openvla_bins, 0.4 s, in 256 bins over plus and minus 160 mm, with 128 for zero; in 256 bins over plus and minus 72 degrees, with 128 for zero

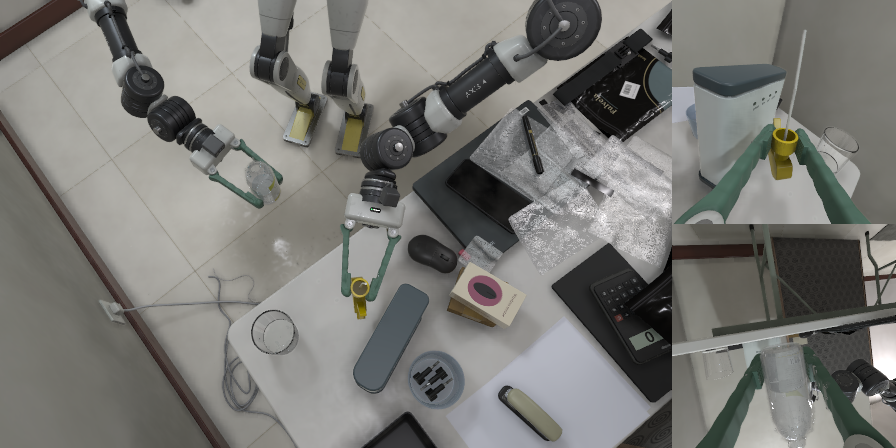R -144 -72 1052, 80 60 -4, 59 -78 22, 49. L 40 115 870, -19 98 -9, -98 -19 2, 25. Camera 985, -7 -32 -94

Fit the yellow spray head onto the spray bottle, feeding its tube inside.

128 128 128 128 128 128 95 108 95 102 139 87 145 41
